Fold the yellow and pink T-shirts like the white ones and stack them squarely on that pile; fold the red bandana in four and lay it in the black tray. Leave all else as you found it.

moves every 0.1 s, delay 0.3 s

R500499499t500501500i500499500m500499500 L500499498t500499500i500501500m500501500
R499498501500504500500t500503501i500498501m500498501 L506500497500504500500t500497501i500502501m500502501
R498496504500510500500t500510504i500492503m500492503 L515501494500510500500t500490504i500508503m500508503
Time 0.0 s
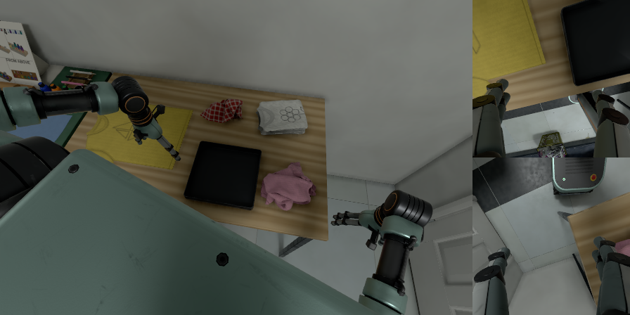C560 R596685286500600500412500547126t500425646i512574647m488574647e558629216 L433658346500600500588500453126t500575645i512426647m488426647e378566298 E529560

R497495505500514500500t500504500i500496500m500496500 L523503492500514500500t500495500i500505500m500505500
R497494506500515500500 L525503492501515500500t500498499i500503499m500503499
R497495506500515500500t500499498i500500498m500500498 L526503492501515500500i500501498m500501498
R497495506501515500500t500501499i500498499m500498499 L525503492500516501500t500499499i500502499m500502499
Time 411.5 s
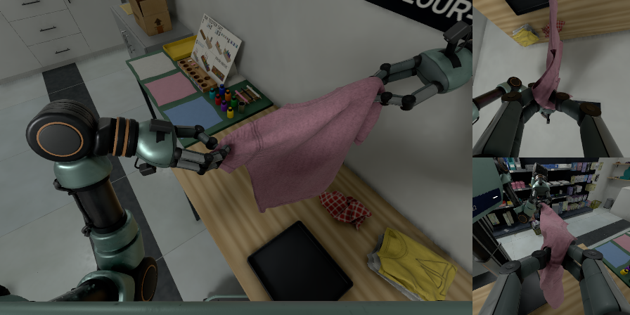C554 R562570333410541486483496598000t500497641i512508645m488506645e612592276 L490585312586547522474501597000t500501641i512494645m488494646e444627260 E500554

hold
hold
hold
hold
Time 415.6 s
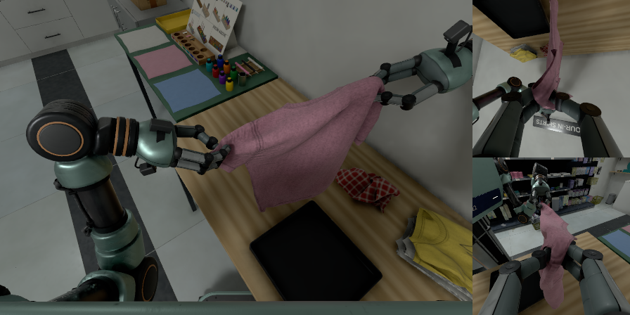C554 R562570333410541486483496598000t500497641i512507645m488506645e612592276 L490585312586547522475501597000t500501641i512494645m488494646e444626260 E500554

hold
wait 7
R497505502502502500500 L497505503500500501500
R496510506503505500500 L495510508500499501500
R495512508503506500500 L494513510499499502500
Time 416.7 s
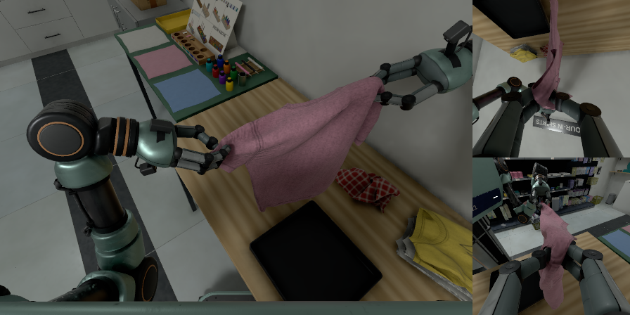C554 R562570333410541486483496598000t500497641i512507645m488506645e612592276 L490585312586547522474501597000t500501641i512494645m488494646e444627260 E500554

R495511509503505499500 L494512510
R495511510503505499500 L494511510500499502500
R495510510503505499500 L495511510500499502500
R495510510503505499500 L495510511500499502500
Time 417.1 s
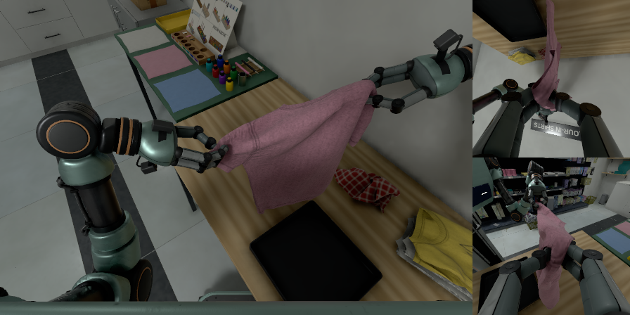C554 R561575336409542493489492599000t500497641i512507645m488506645e612594274 L488589315584549522474502597000t500501641i512494645m488494646e441627259 E500554

R495509511502504499500 L495509511500499502500
R495508512502504498500 L495508511499499502500
R495508513502504498500 L496508511499499502500
R495508513501504498500 L496508511500499502500
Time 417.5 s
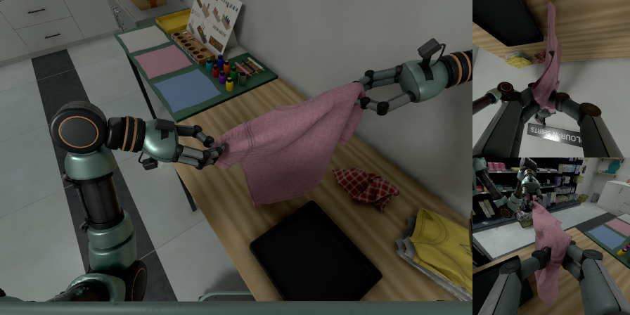C554 R559580341410543501496489599000t500497641i512507645m488506644e611596273 L486594320583551523473501596000t500501641i512494645m488494646e438627259 E500554

R495508513501503498500 L496508511500499503500
R495508513501502497500 L496508511
R495508514501502497500 L496508511499499502500
R494508514501502496500 L495508511499499503500
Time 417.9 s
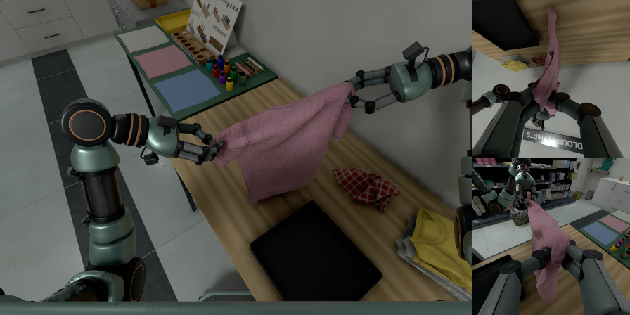C554 R558583347411545507501487599000t500497641i512507645m488506644e608598275 L485598325581554523472501596000t500501641i512494645m488494646e438627260 E500554

R494508513500502496500 L496507511
R495508513500501496500 L496508511500499502500
R496508513500500496500 L496509511500499503500
R495509512500500496500 L496509510500500503500
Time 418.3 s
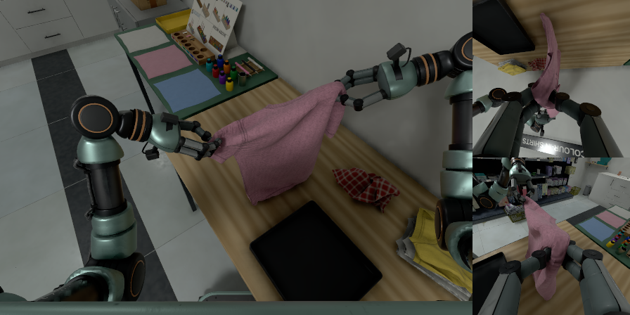C554 R556588354413549509502486599000t500497641i512507645m488506644e602599279 L484602330579557523471501596000t500501641i512494645m488494646e437626262 E500554

R495509512500500496500 L496509510499500503500
R496509511499500496500 L496509510499499503500
R495509512499499495500 L496510510500500503500
R495510512499498495500 L496510510500500503500
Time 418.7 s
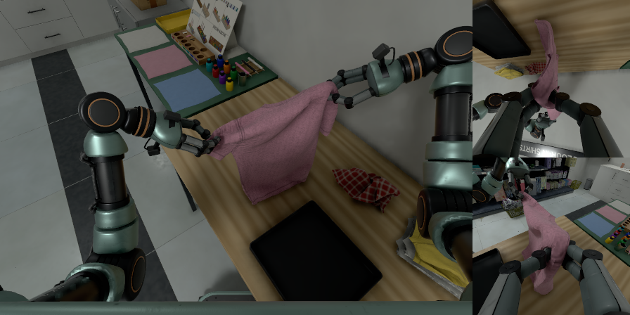C554 R554592360416554509502486599000t500497641i512507645m488506644e596599285 L482606335577560523471501596000t500501641i512494645m488494646e437625264 E500554

R495509512500498495500 L496510510499500503500t500482489
R496510511499498495500 L497510510499499503500
R496510511499497494500 L497510510500500503500
R496510512499497494500 L497510510500500503500m500519490
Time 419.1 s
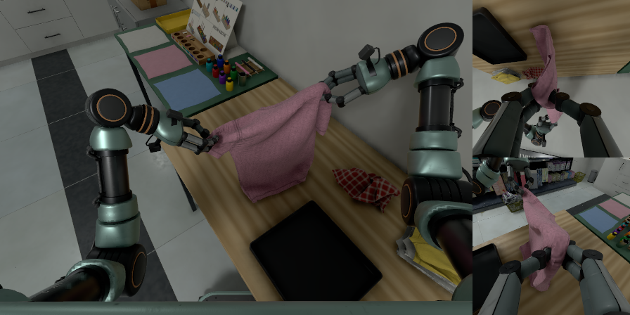C554 R552597365420559506499488599000t500497641i512507645m488506644e590598290 L481610340574564522471500596000t500501641i512494645m488494646e438624266 E500554

R495510512499497494500 L496510510500500503500
R495510511499497495500 L496510509499500503500
R495510511500496495500 L496510510499500503500
R496510511500496495500 L497510510499500503500
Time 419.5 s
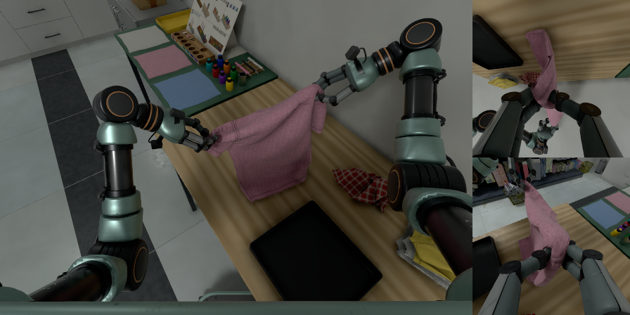C554 R551601370424565502494490599000t500497641i512507645m488506644e584594296 L480615345571567522471500596000t500501642i512494645m488494646e438623268 E500554

R496511512499495494500 L497511509500500503500
R496511512498494493500 L497511509500500503500
R496510511498493492500 L496510510500500503500
R495510510498493492500 L496510509499501503500
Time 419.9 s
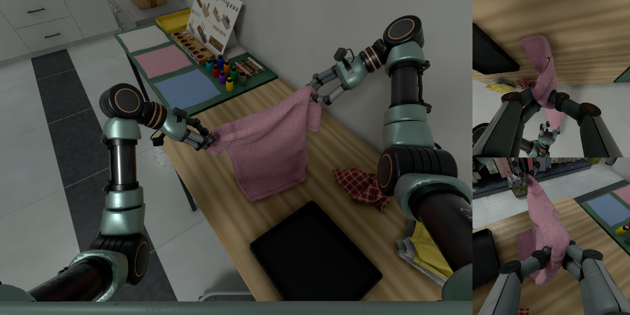C554 R550606375428570498488491599000t500497641i512507645m488506644e579589301 L478619349569570521471500596000t500501642i512494645m488494646e439622270 E500554

R496509509499494493500 L497510507499501503500
R497506505500496495500 L498507505
hold
L499499499500500501500
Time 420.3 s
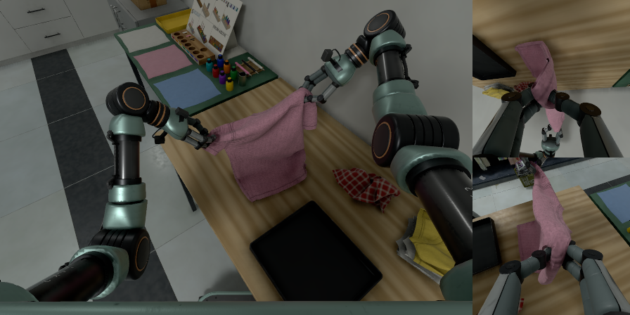C554 R548612381437577487476497597000t500497641i512507645m488506644e573576308 L477625353566573519472500596000t500501642i512494645m488494646e439621272 E500554

hold
hold
hold
L500499499
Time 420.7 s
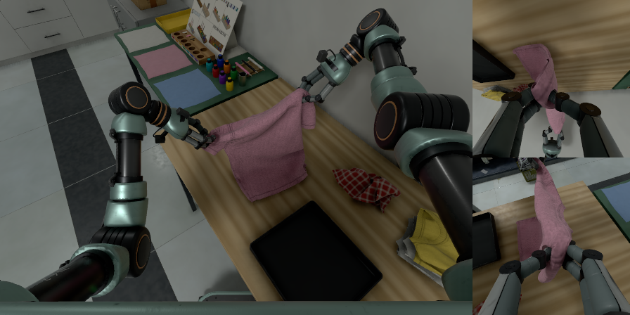C554 R548613382440579486474497596000t500497641i512507645m488506644e570567311 L476626355564574519472500596000t500501642i512494645m488494646e439620273 E500554

L501499500
hold
hold
hold
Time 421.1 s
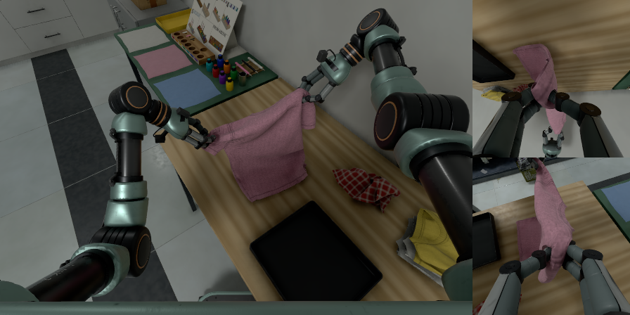C554 R548613382440579486474497597000t500497641i512507645m488506644e571567311 L477626355564574519472500596000t500501642i512494645m488494646e440620273 E500554

hold
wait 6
R499501499502501501500 L498502501499503496500
R498503501504503503500 L498504503498506491500
R498505502505504504500 L497505505498507489500
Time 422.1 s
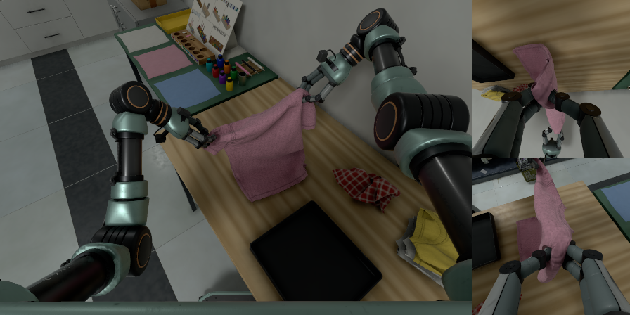C554 R548613382440579486474497597000t500497641i512507645m488506644e570567311 L477626355564574519472500596000t500501642i512494645m488494646e440620273 E500554

R498505502505504505500 L497505505498507489500
R498504503505504505500 L497505505498505488500
R498504503505503505500 L497505504498504487500
R498504502505503504500 L497504504498502487500
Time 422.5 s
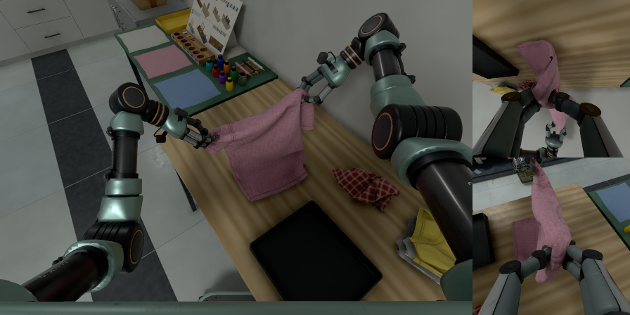C554 R547615384437577492477492597000t500497641i512507645m488506644e572573309 L477628356572568512479505598000t500501642i512494645m488494646e435619275 E500554

R499504502505503504500 L497504503498501488500
R499502501 L498502502
L499500500
hold
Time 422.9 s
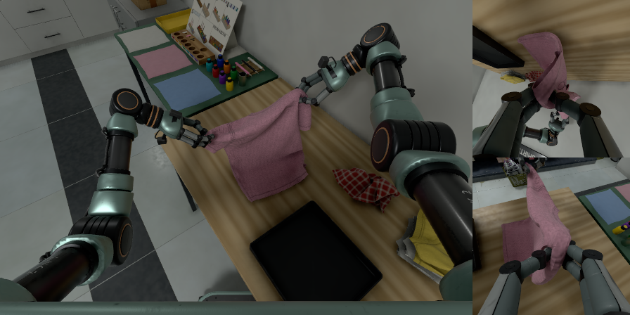C554 R547616386432573499482485597000t500497641i512507645m488506644e573579307 L476630358583556506486510599000t500501642i512494646m488494646e429617277 E500554

hold
L500499499500500499500
hold
hold
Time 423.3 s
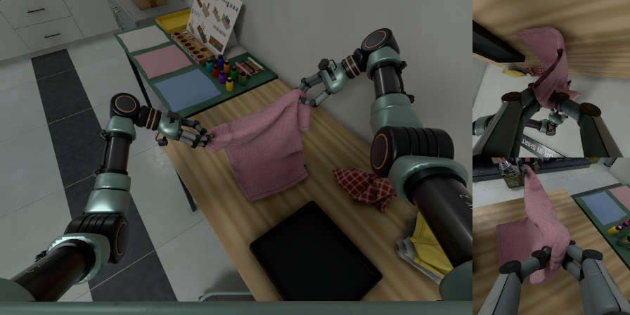C554 R546618387430571503485481597000t500497641i512507645m488506644e574581306 L475631359587549505488513598000t500501642i512494646m488494646e428616278 E500554

hold
hold
hold
R500499497 L500499498
hold
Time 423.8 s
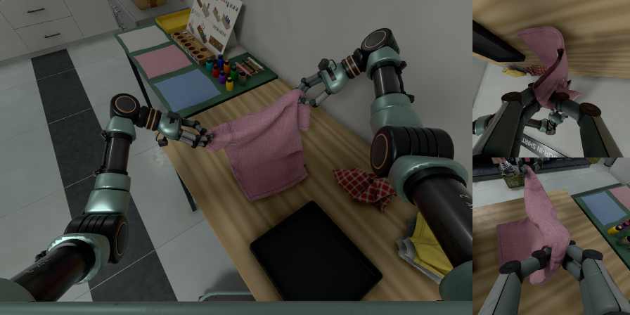C554 R546618387430571503485481597000t500497641i512507645m488506644e574581306 L475631359587548505488513598000t500501642i512494646m488494646e428616278 E500554

R501499496 L501499497 B501501500
R501499495 L501499495 B503502499
R501499494 L501499494 B504502499
R500499494 L501499494 B505502499
R501499493 L502499494 B506503499
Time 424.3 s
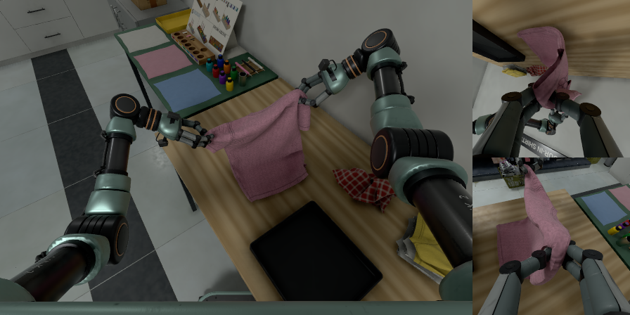C554 R547618386430571503485481597000t500497641i512507645m488506644e574581306 L476631359587548505488513598000t500501642i512494646m488494646e428617277 E500554

R502498491 L503499492 B507504499
R503499490 L503499490 B508505499
R502499490 L502499489 B509505498
R503499490 L503499489500499500500 B510506498
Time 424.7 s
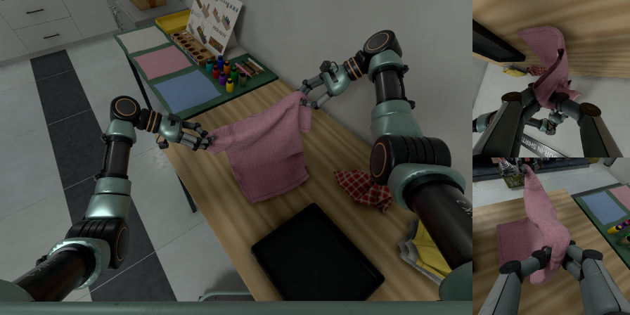C554 R547618384430572503485481597000t500497641i512507645m488506644e575585304 L476631357587548505488513598000t500501642i512494646m488494646e428618275 E500554

R503499489500499500500 L504500488 B511506498
R504499488 L504499487 B512506498
R504499487 L504499486 B512506498
R504498487 L505499486 B512507498
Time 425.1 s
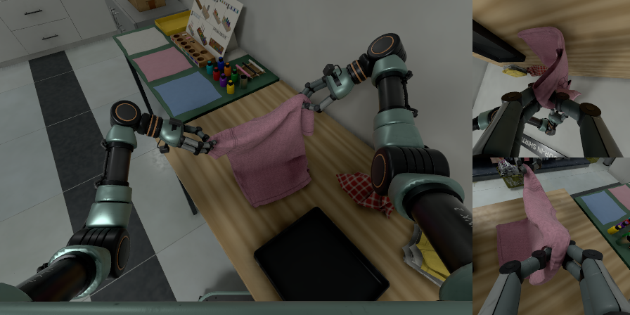C554 R549618381430572503485481597000t500497641i512507645m488506644e577589301 L478631352587548506487513598000t500501642i512494646m488494646e429620272 E500554

R504498485500499501500 L505499485 B513508497
R504498485 L504499485500499500500 B514508497
R504499486 L505499484 B515508497
R505500486500499500500 L506499484 B515508498
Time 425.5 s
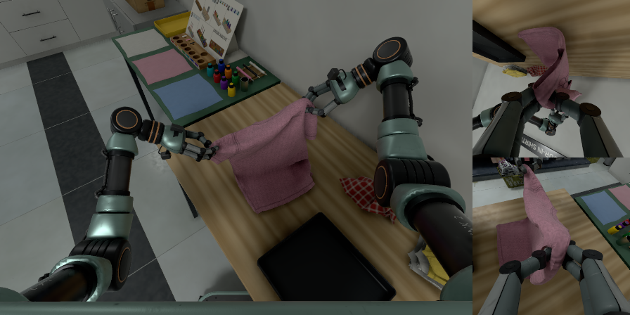C554 R550618376430572502484481597000t500497641i512507645m488506644e578594298 L480631348587549506487513598000t500501642i512494646m488494646e430623267 E500554

R506499485 L506499484 B515508498
R505499484 L505500483 B515508497
R505498484 L505499483501499499500 B515509497
R505499484500499500500 L506499483 B515509497
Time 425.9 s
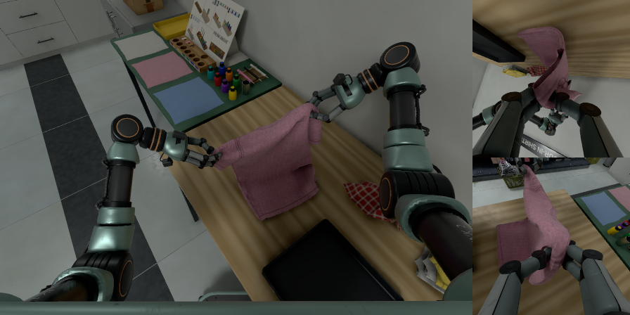C554 R553618370430571502483481597000t500497641i512507645m488506644e582598293 L482631341587549507485513598000t500501642i512494646m488494646e432626261 E500554

R505499484 L506499482 B516509497
R505499485 L506499483499500500500 B516508497
R505500485 L506499484 B516508497
R505499485500499500500 L506499484500500500500 B515508497
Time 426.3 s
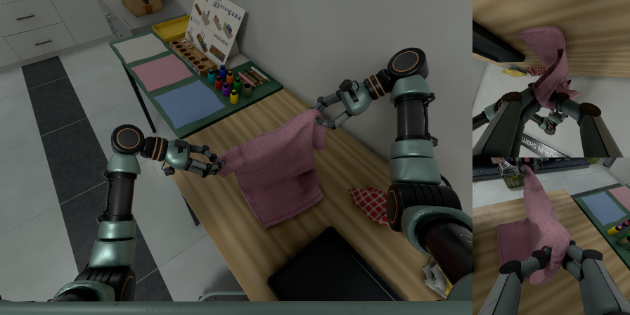C554 R555618365430571501482481597000t500497641i512507645m488506644e585602289 L484631335587548508484512598000t500501642i512494646m488494646e433628255 E500554

R505498485 L506499484 B515509497
R504498486500499500500 L505499485500499500500 B514508498
R504498486 L504499485 B513508498
R504499487 L504499485 B513507498
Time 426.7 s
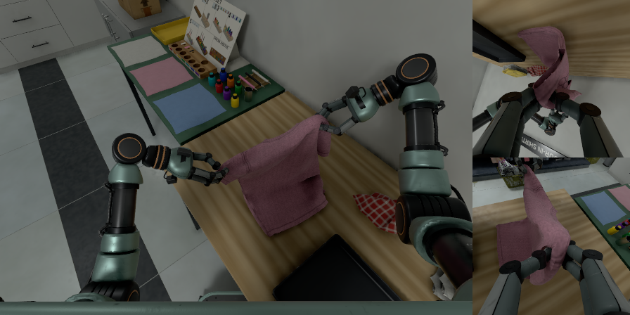C554 R557618358430571501481481596000t500497641i512507645m488506644e589605283 L487631328587548508484513598000t500501642i512494646m488494646e436630248 E500554

R505499488 L505499486 B512507497
R504499488500499500500 L505499487 B512506498
R504499489 L504500488 B511506498
R503499489 L503499489 B510506498
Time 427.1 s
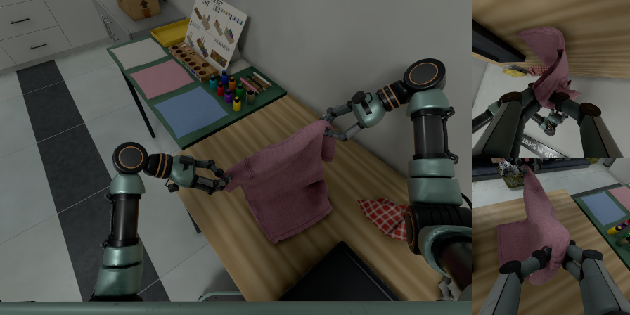C554 R559618354430571500481481596000t500497641i512507645m488506644e593606280 L490631323587548509483513598000t500501642i512494646m488494646e440631243 E500554

R503499490 L503499490500499500500 B509505498
R502499491 L503499491 B508505499
R502499492 L503499491 B507504499
R502499494 L502499493 B506503499
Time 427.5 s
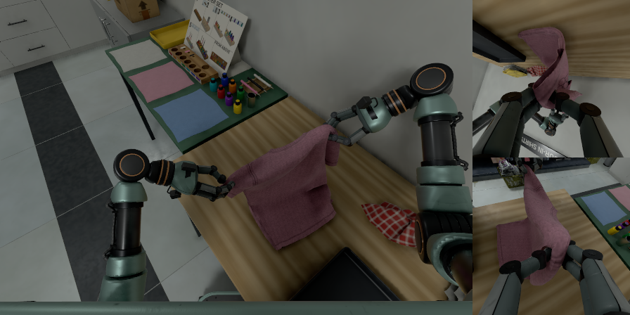C554 R561618349430571500480481596000t500497641i512507645m488506644e596607276 L492631318587548509483513598000t500501642i512494646m488494646e443631238 E500554

R501498494500499500500 L501499494 B506503499
R501499495 L501500495 B504502499
L500499496 B503502499
R500498497 L500499497
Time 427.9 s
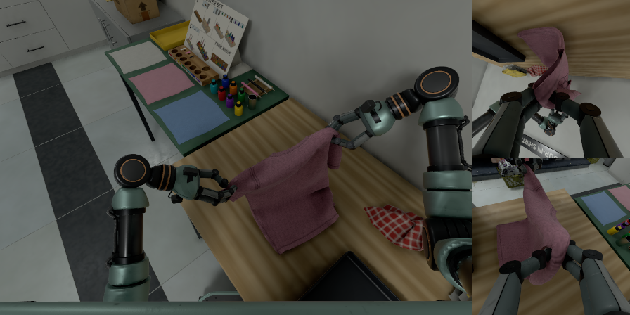C554 R562618347430572500480481596000t500497641i512507645m488506644e599607273 L493631315587549510482513598000t500501642i512494646m488494646e445631235 E500554

hold
hold
hold
hold
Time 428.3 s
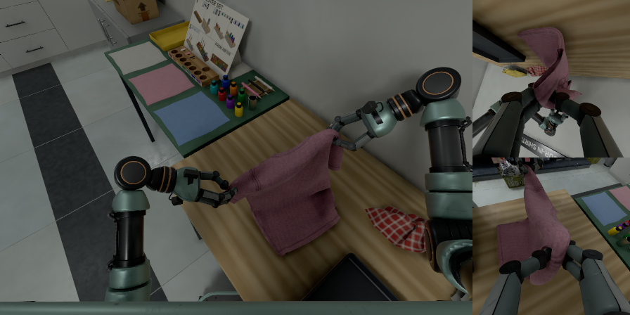C554 R562618345430571499479481596000t500497641i512507645m488506644e600607273 L493631314587549510482513598000t500501642i512494646m488494646e446631234 E500554

hold
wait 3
R497502504501502500500 L497501503500499502500
R495506509502504500500 L495503507499498503500
R493509512503505500500 L494505510499498504500
